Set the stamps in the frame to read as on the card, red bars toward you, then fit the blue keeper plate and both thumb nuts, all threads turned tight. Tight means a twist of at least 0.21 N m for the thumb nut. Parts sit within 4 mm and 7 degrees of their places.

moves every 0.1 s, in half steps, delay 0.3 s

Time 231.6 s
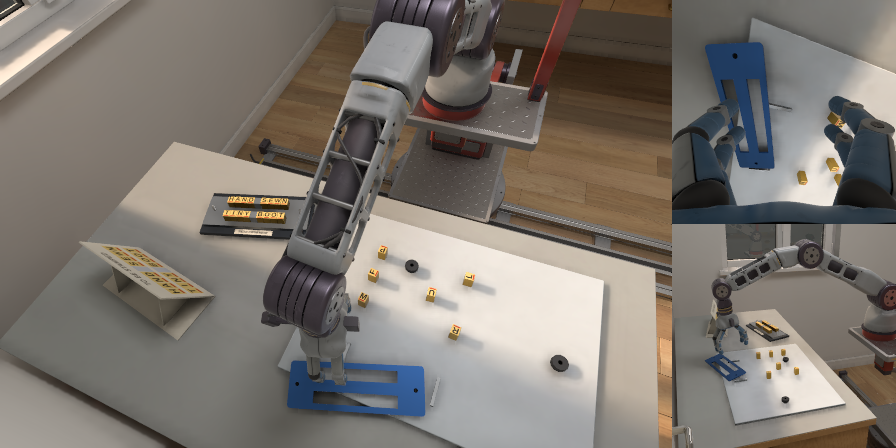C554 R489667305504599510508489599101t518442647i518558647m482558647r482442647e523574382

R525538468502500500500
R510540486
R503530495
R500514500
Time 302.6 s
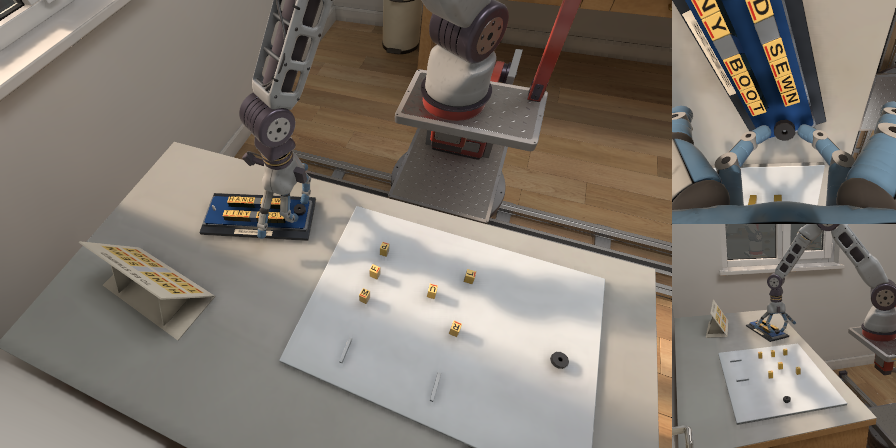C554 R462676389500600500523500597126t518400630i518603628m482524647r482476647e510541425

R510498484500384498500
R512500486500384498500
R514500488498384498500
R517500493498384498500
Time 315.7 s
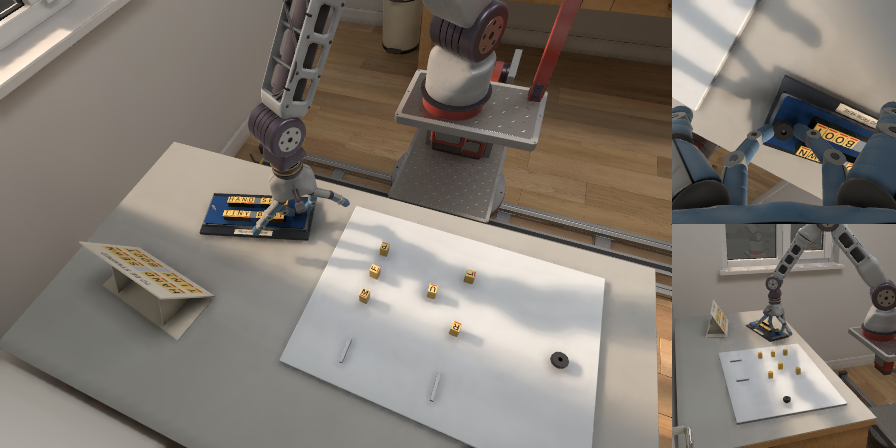C554 R467676383501600500402501479126t518400630i518603628m482518649r482481649e512541422

R492502501498544502500
hold
hold
R500502500500500500500
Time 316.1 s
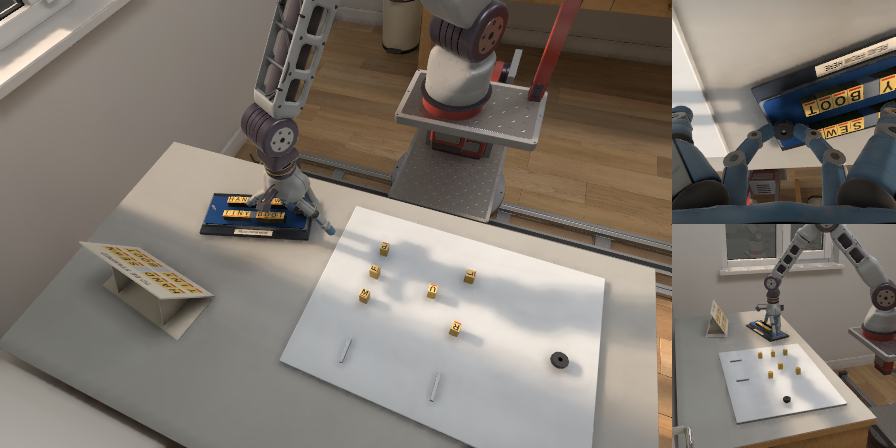C554 R464676384500600500414500551126t518400630i518603628m482518649r482481649e511542423

Rm500506500r500495500
Rm500510500r500492500
R498502498r500490500
Rr500494500
Rm500504500r500501500
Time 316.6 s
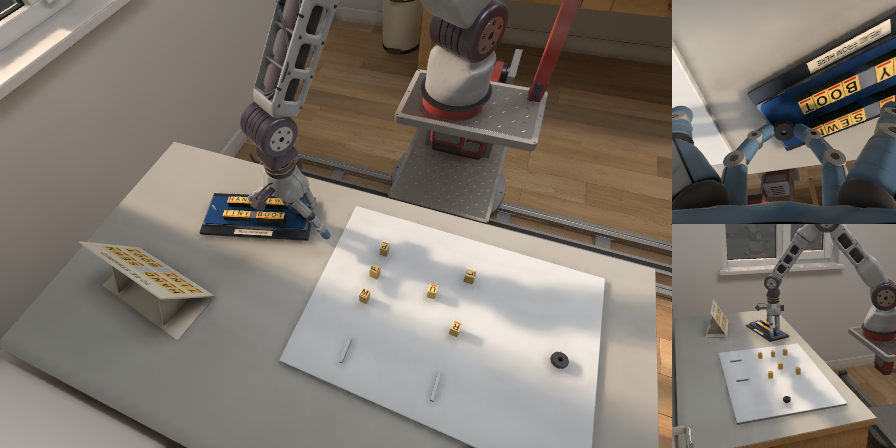C554 R464676384500600500416500554126t518400630i518603628m482519649r482480649e511542423

Rm500503500r500504500
Rm500502501r500505500
Rm500500501
Rm500499502
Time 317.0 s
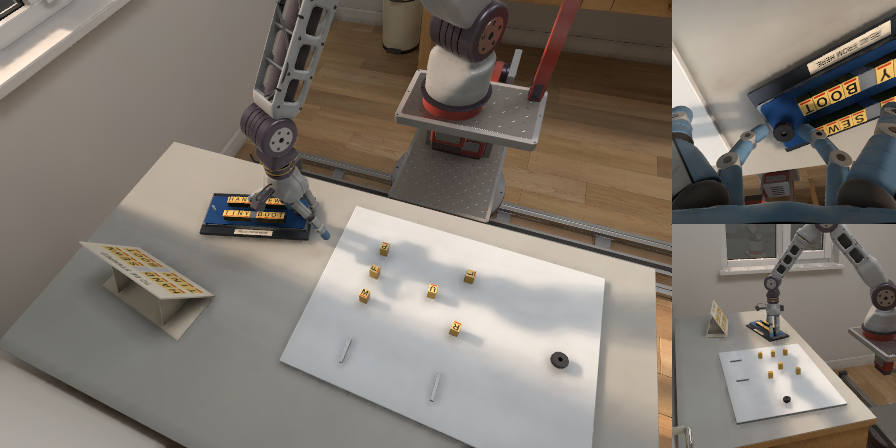C554 R463677383500600500416500554126t518400630i518603628m482525648r482473649e510542423

Rm500498501
Rm500498501
Rm500498500
Rm500500499
Rm500501498r500499499
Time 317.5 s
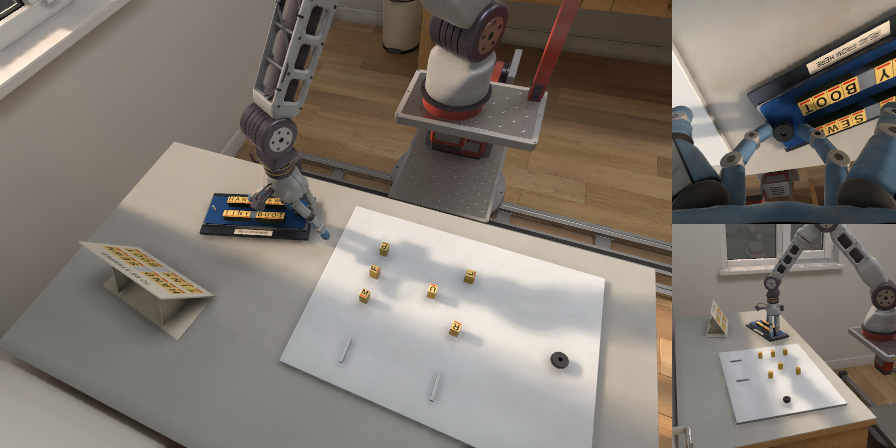C554 R463677383500600500416500554126t518400630i518603628m482522650r482477649e510542423

R500494500m500502498r500499498
R500486500m500502498
R500480500m500502499r500499498
R500478500r500499499
R500486500
R500494500
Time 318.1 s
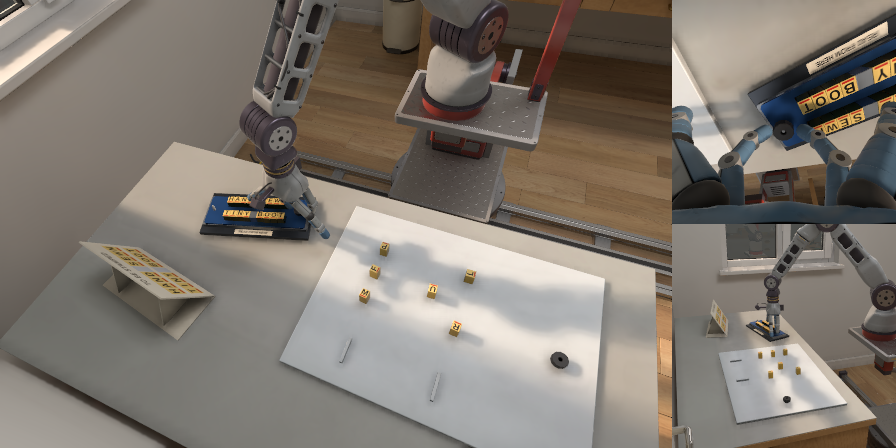C554 R463675384500600500416500554126t518400630i518603628m482523647r482477648e511542423

hold
hold
R505500509500498500500t500531517i500467519m500499500
R513500518500496500500t500534517i500464519
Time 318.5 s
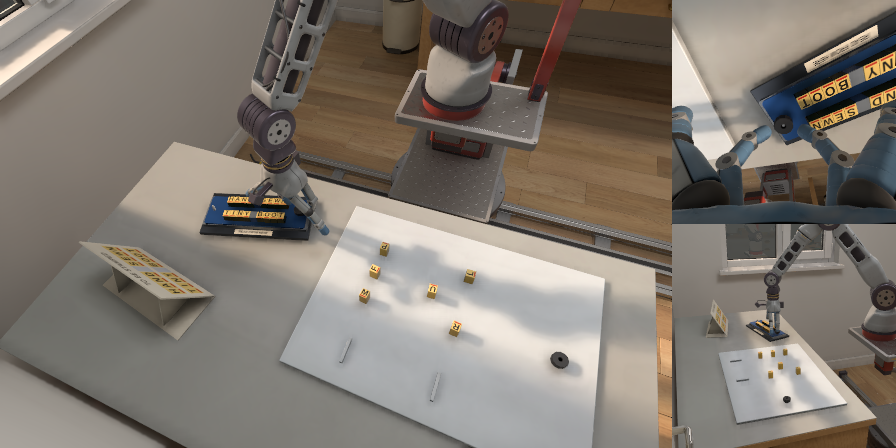C554 R463672384500600500416500554126t518400630i518603628m482524647r482476647e512540424

R519500530500492500500t500533513i500465515
R521500533500490500500t500519503i500480504
R519500530500492500500t500513500i500487501
R515500518t500511500i500489500
R507500509500498500500t500511500i500489500
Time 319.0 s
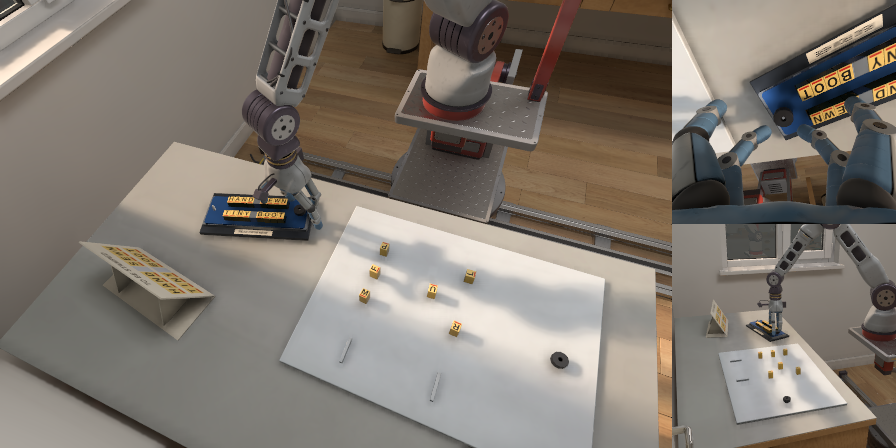C554 R466672387500600500414500552123t518432647i518571646m482524647r482476647e514539426

R503498504500498500500t500511500i500489500
R500500500t500511500i500489500
Rt500511500i500489500
Rt500511500i500489500
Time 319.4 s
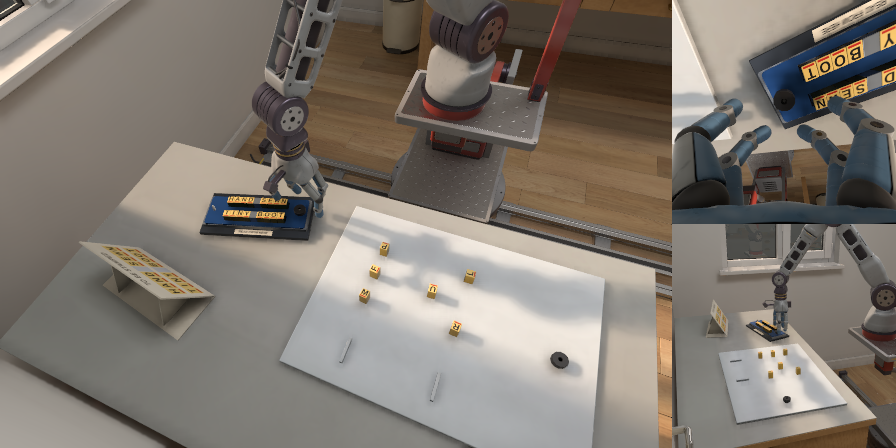C554 R469672391500600500412500548092t518448647i518555647m482524647r482476647e515536428

Rt500511500i500489500
Rt500511500i500488500
Rt500511500i500488500
Rt500506500i500488500
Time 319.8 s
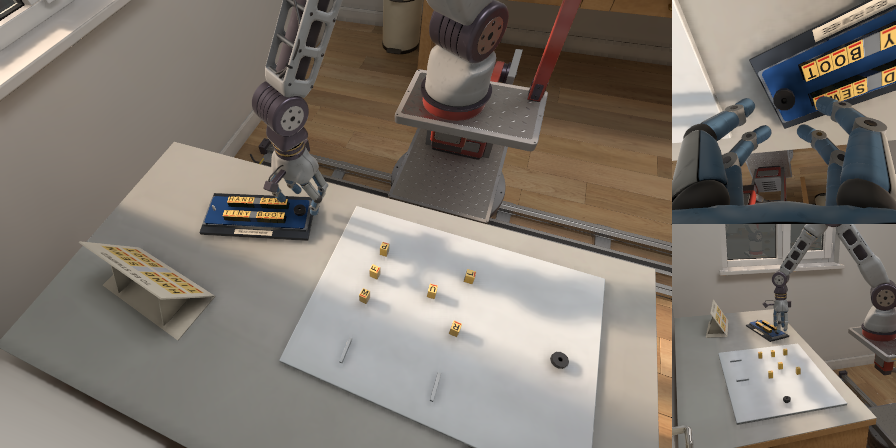C554 R469672391500600500412500548061t518463647i518541647m482524647r482476647e515536428

Rt500504500i500494500
Ri500498500r500501500
Ri500498500r500500499
Rr500500499
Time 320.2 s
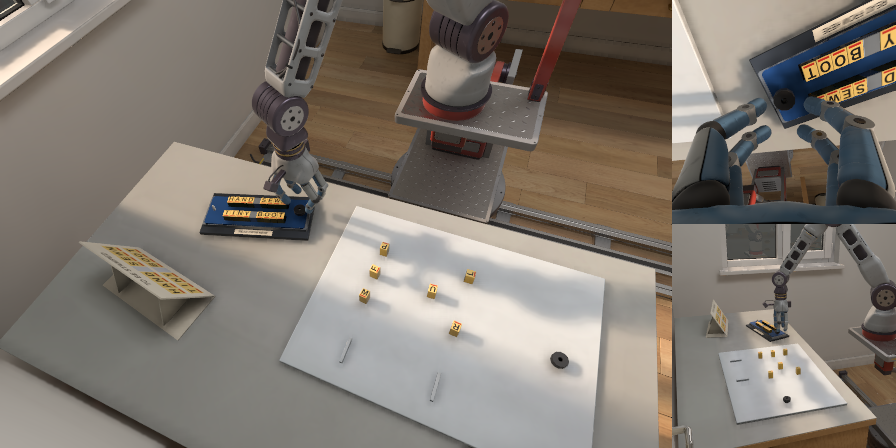C554 R469672391500600500412500548038t518474647i518529647m482524647r482476647e515536428

Rr500499500
Rr500500501
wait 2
R500504500
R500510500
R500518500
R500520502
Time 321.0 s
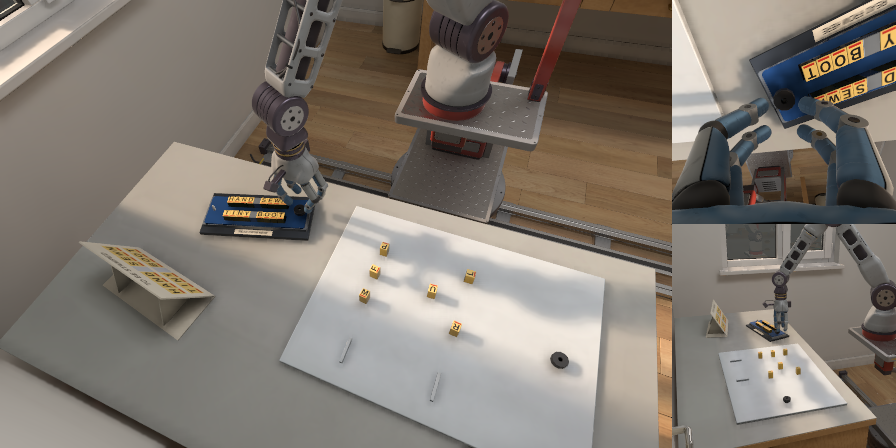C554 R469672391500600500412500548033t518476647i518524647m482524647r482476647e515537428

R500518500
R500512500
hold
hold
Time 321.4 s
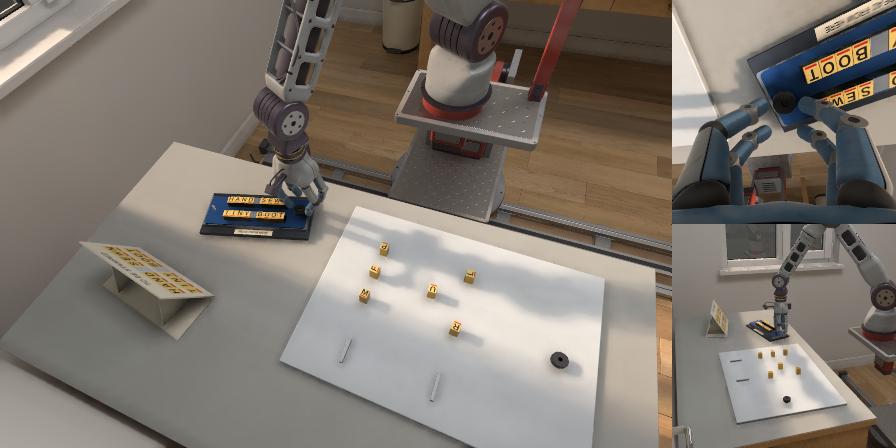C554 R469675392500600500412500548033t518476647i518524647m482524647r482476647e514538427

hold
Rt500505500i500496500m500496500r500505500
Rt500506500i500494500m500494500r500506500
Rt500506500r500506500
Rt500506500i500494500m500494500r500506500
